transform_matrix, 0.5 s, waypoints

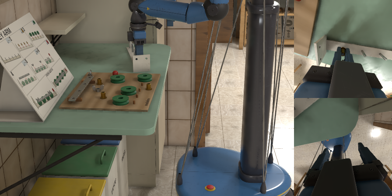R 272 -177 130, 0 0 -100, -4 -100 0, 94. L 392 122 39, 0 0 -100, 24 -97 0, 15. Base. Camera 176 1997 597, 9 -93 -36, -100 -9 -2
right matrix: 0.999 -0.039 -0.003 0.272 -0.039 -0.999 0.001 -0.177 -0.003 -0.001 -1.000 0.130; gripper: 0.094
left matrix: 0.970 0.242 0.003 0.392 0.242 -0.970 0.000 0.122 0.003 0.000 -1.000 0.039; gripper: 0.015
base: 0.000 0.000 0.000

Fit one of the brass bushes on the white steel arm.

left matrix: 0.970 0.242 0.002 0.391 0.242 -0.970 0.000 0.122 0.001 0.001 -1.000 0.023; gripper: 0.009
